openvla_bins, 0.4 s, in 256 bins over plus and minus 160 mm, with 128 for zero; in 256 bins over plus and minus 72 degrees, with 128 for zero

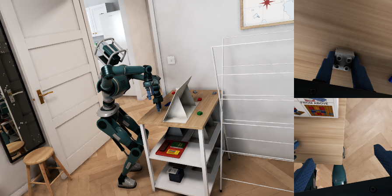R 34 -20 1671, 17 93 33, -20 36 -91, 110. L 114 102 1954, 17 93 32, 44 -36 82, 30. Base. Camera 1531, -17 -93 -33

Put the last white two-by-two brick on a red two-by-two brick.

128 128 128 128 128 128 255 126 106 123 128 128 128 0 128 128 128
